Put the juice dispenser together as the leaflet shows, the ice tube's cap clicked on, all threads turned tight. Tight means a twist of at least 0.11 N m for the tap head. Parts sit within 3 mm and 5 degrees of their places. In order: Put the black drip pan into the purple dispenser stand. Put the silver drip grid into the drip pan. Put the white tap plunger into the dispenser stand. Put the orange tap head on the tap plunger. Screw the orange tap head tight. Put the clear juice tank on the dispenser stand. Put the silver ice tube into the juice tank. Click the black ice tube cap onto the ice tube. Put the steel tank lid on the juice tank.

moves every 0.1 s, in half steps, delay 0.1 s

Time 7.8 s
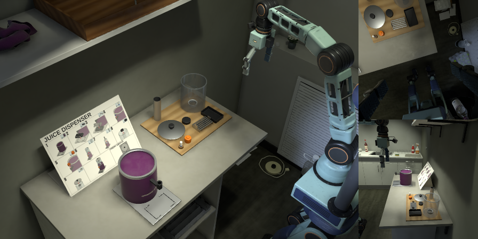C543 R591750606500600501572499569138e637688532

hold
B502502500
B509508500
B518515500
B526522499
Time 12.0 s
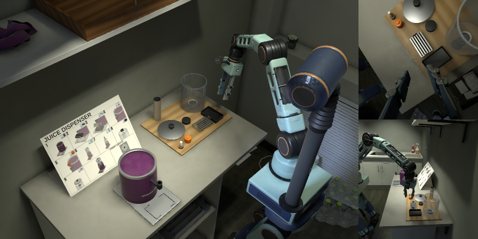C543 R564816641479596479455510589039e595710576

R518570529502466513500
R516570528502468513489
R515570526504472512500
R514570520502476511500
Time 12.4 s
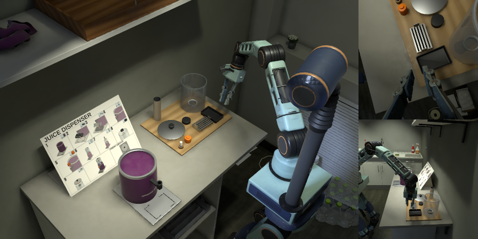C543 R568831647476593473434504575022e598723588

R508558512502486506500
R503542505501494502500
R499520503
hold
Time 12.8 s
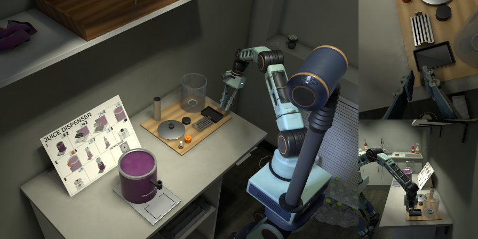C543 R569842649475593471426501568022e600734594

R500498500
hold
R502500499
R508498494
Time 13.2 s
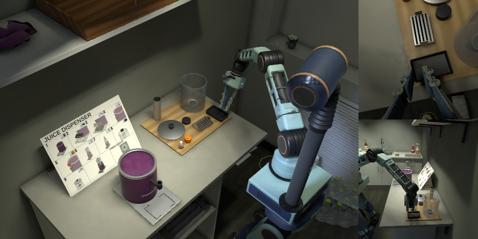C543 R570842649475593472427501568022e600734594

R516496489500502500500
R518496488503502501500
R514498488503502501500
R505498494
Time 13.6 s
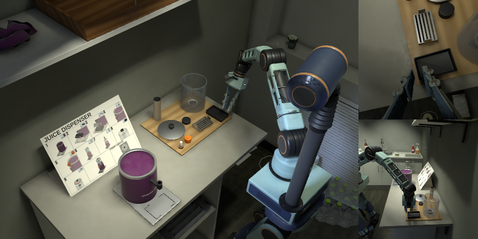C543 R573842647475593473428500569022e603729592

hold
hold
R502500499
R502496499
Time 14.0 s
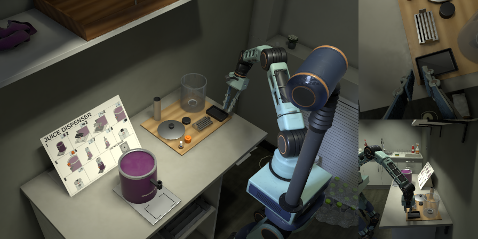C543 R573842646475593473428500569022e603729592

R500482500499504498500
R497468499499510498500
R495472496499518496500
R493488493499528491500
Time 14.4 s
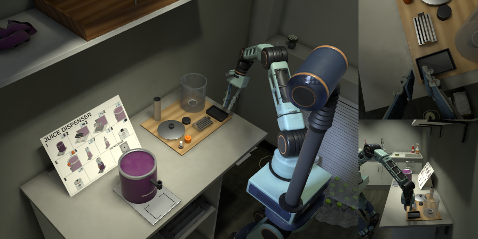C543 R573837646474593474431501573022e603727591

R491498494499534488500
R491500494500536490500e475478478
R490498492500536490500
R492498491499536488500
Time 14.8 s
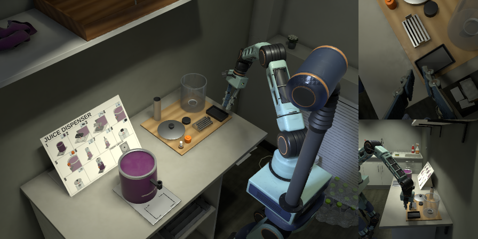C543 R571836645475595481452506588022e599722587

R493498493499536488500
R493498493500536490500
R491498494500536490500
R493498493500534490500
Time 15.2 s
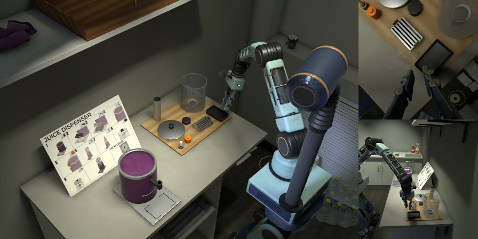C543 R569836643479597488482508598022e593717581

R490498492500534490500
R490498492502536492500
R491500494501536494500
R493498493502538496500
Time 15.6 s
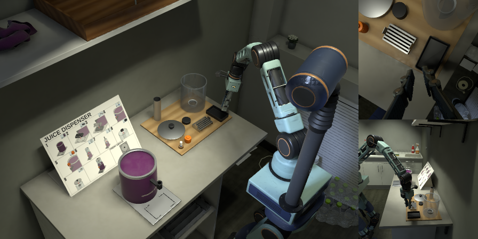C543 R567836641482598493506508599022e589714577

R493498493504538495500
R490498492504536495500
R491498494502536496500
R493500493502536496500
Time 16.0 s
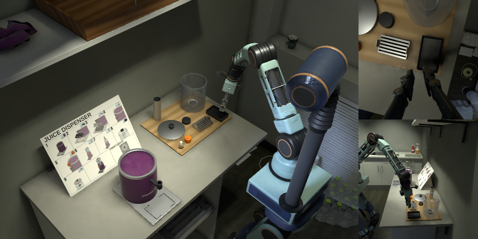C543 R565835640485599501537505593022e584711571

R493500493502536496500
R492500491502536496500e469496475
R491506494502534496500
R491516497503530498500
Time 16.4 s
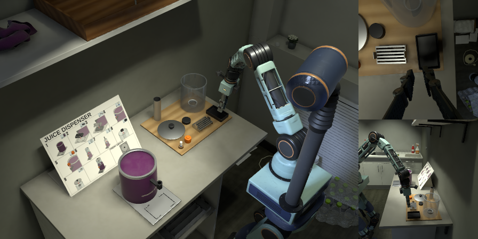C543 R563835638488599507561502579022e578710566

R493526500503520498500
R496532501502510499500
R497522499
hold
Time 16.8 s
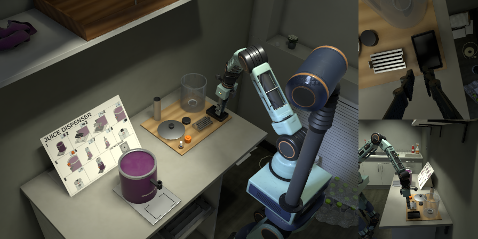C543 R562841638490599509569500573022e575712567

hold
hold
hold
R501516504
R500532510
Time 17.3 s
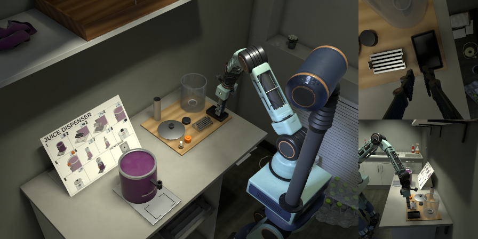C543 R562841638490599509568500573022e575713568

R499544513
R496544512500498500500
R497538507
R498530504
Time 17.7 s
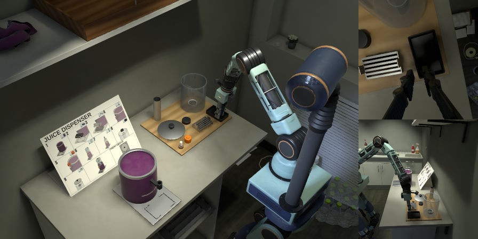C543 R562850641490599508568501574022e574719573

R499522503
R499516503
R498508501
hold
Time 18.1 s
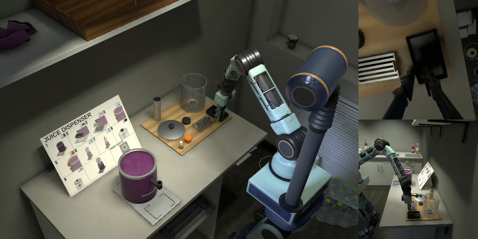C543 R561855641490599509568500574022e574722575

hold
R500500500500500500478
R500500500
hold
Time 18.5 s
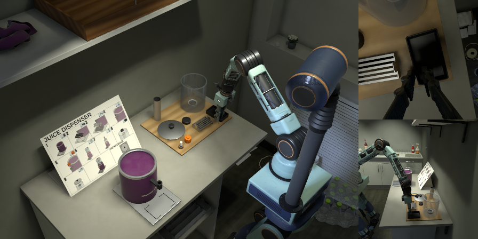C543 R561855641490599509568500574008e574722575

hold
hold
hold
R500498500
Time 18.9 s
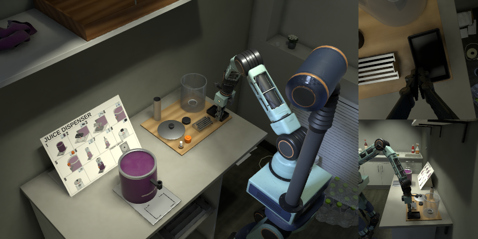C543 R561855641490599509568500574002e574722575

R500488500
R500474500
R500462500
R500458500
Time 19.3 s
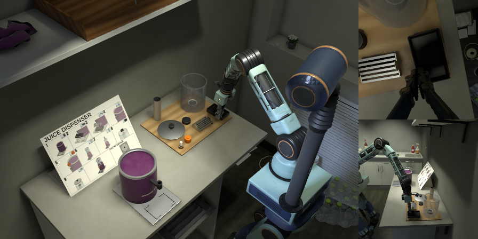C543 R561851641490599509568500574002e574720574

R500462500
R500470500
R500484500
R500494500
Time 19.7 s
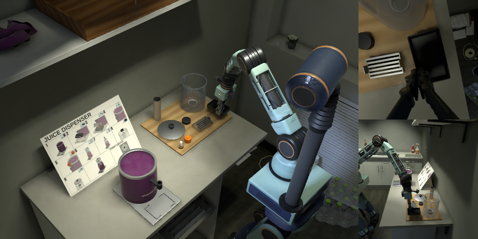C543 R561844641490599509568500574002e575715570

hold
hold
R493488486500498500500
R483478465500494500500e494476470
R474480438500484500500e493468458
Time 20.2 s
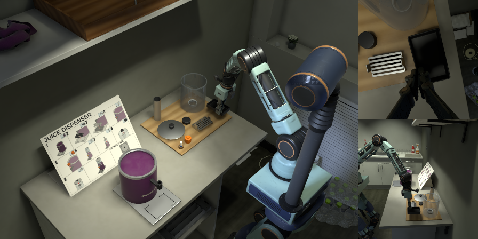C543 R560841638490599508566500575002e575713567

R468490418499472498500
R464496406498464497500
R463498404498462497500
R462498402499462498500
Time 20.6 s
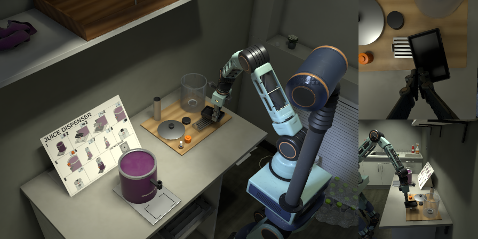C543 R552840618490599505546500589002e575705557

R463498404499464498500
R465498403496464498500
R464500401496462498500
R462500402498462497500
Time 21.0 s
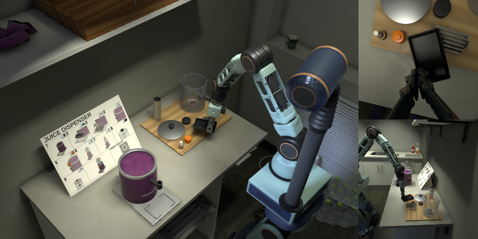C543 R545840600490599502523500597002e575701551

R463498404499462498500e492486457
R463498404497462499500
R462498402497462499500
R463498404497464499500
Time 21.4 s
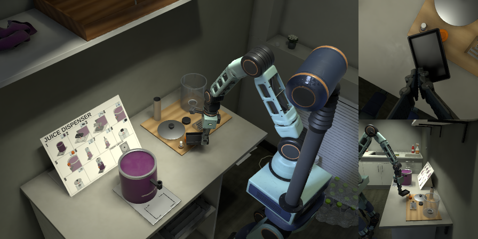C543 R536839576491600498490501600002e574697539

R462498402497462502500
R464498401497462502500
R462498402497462502500
R463498404497464502500
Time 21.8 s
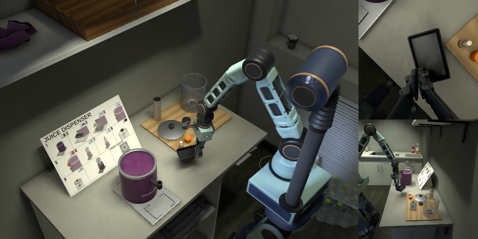C543 R527839554492599494462502593002e573696532

R463498404497464502500
R462498402497462502500e487502467
R462500402497462502500e483504468
R459506405497466502500e478508471
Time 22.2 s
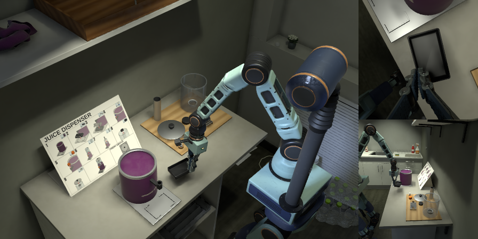C543 R519839533493599490438503578002e570696525

R454512408498472504500e469516473
R448524414497482502500e458526471
R442534419498490501500e450536469
R441540432e448540467
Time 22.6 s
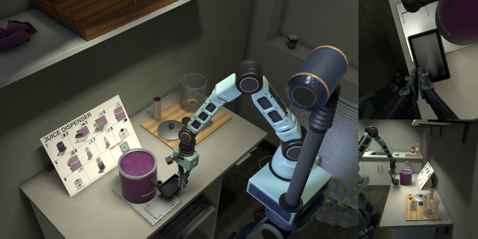C543 R510843516494599488427504568002e564699520

R445540438
R459530455499500503500
R474518472
R487508487
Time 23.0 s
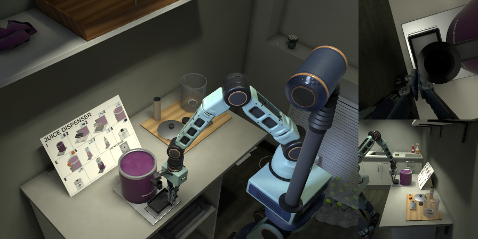C543 R499851504493599488426503567002e553709512

hold
hold
hold
hold
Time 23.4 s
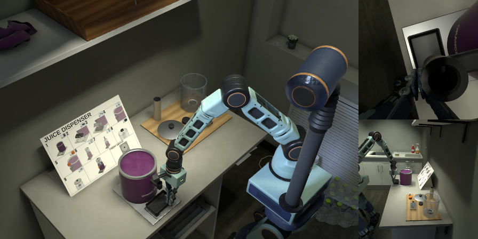C543 R498851503493599488426503567002e552709512

hold
R498502501501500504500
R498504501501502509500
R500506500501502509500
R500508500502502506500
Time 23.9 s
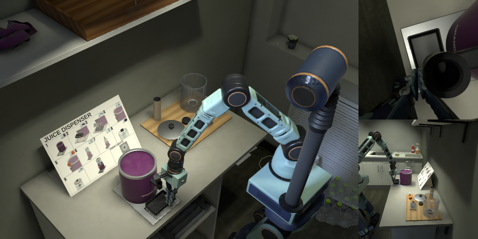C543 R498852503488599488427499568002e553709513

R500508500
R502510499501500502500
R506506501
R510504500
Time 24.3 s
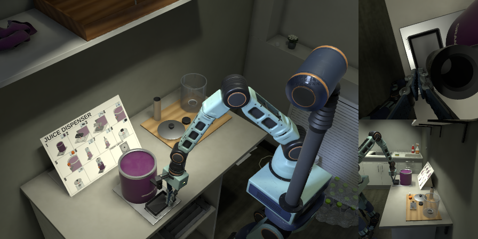C543 R498853503486598490427497568002e553709512

R506504501497500495500
R503504501498500489500
R499506503498500489500
R499506503499500491500
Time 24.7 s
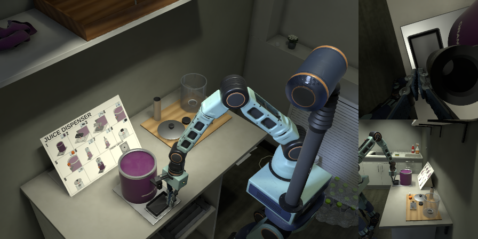C543 R499854503491599488427502568002e551710513

R499504503
hold
hold
R499504503498502497511
hold
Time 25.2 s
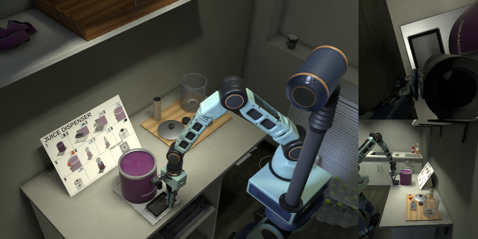C543 R498854503492599488427502568002e551711512

R499502503
R499500503499500498500
R498490504
R499470506
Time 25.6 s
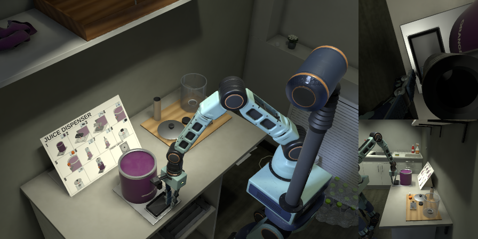C543 R499855503493599488427503568017e551711512

R507454517
R524452539
R534462564498502501503
R536476584
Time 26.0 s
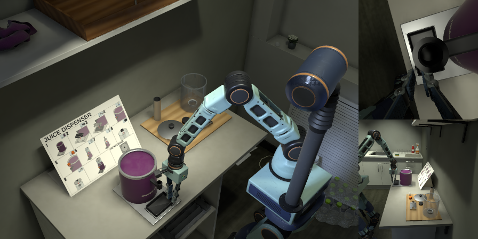C543 R502845510493599488427503568017e558704517

R537488596498502501500e526484552
R535492600498502501500
R536492602498502501503
R536492602499502503500
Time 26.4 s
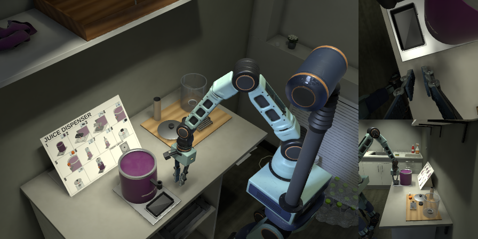C543 R510842530491599486428503570022e565700530

R536492602
R536490599498502501500
R534490598498502501503
R535492600499502503500
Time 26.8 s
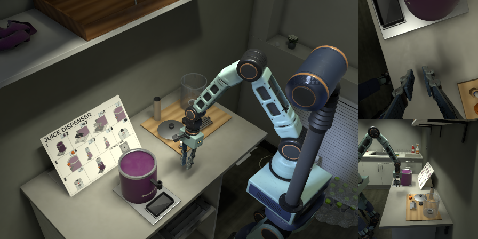C543 R518840552489598485429503571025e571700542

R535492600499502503500e524504542
R534492598
R535492600501502502504
R536492602499502503500
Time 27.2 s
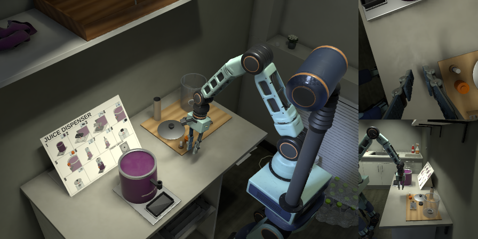C543 R525839574487598485430502571028e577701552

R535490600499502503500
R535492600499502503500
R535492600499502503503
R536492599499502503500
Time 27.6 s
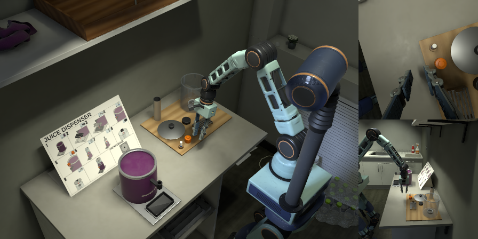C543 R532837593485598484431501572030e581703560

R535490597499502503500e513524540
R534492598499502503500
R533492601499502503503
R536492602
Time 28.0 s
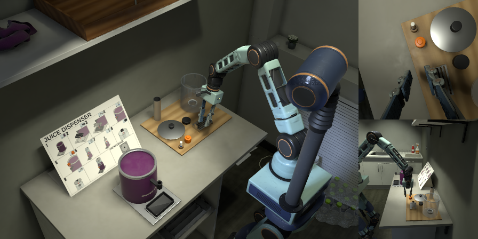C543 R541835618483597483432501573035e586711572

R535496597499502503500
R531504588499504503500
R523516565
R512528535
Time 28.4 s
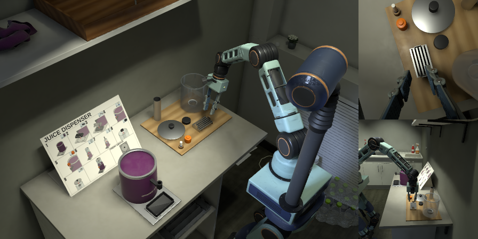C543 R548834636481597482433501574036e589718581

R504528512503500501503
R499514503
hold
R499498498500500500500
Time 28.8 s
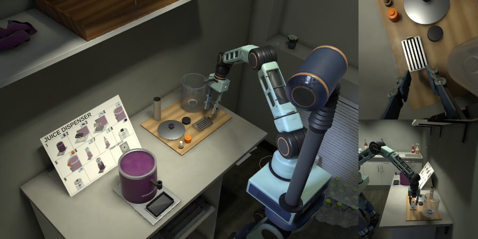C543 R550839641481597483433500574039e589723584

hold
hold
hold
R498514497
R497528495
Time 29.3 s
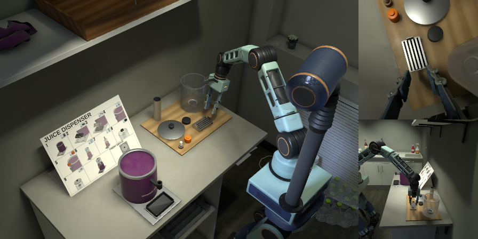C543 R549839641481597483433500574039e589723584

R494538492
R494538492
R494532492
R497524495
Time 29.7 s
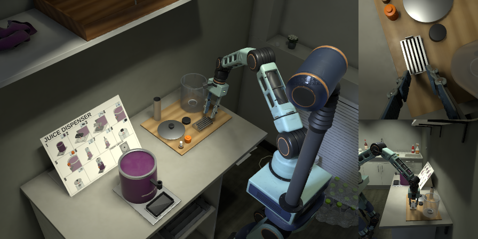C543 R548847639481597482433500574039e588727586

R498518497
R496514498
R497508499
hold
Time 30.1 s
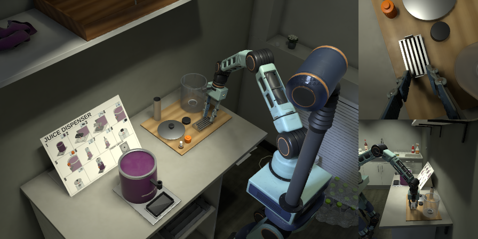C543 R548851638481597482433500574039e587728587

hold
R500500500500500500461
hold
hold
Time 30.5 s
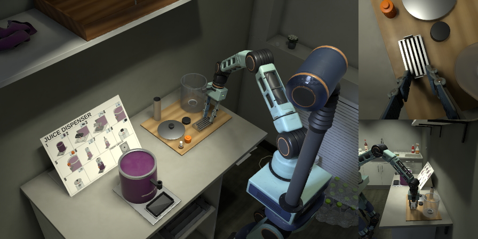C543 R548851638481597483433500574032e587728587

hold
hold
hold
R500494500
